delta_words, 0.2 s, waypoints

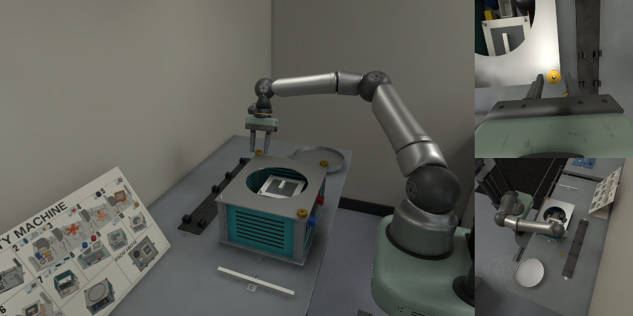R 58 475 1019, -13 95 -29, -91 0 42, 42. Base. Camera 671, -2 44 90, 100 5 0

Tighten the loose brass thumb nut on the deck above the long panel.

R left 2 up 1 near 2 tipaway 5 ccw 17 tipright 1 B500500500
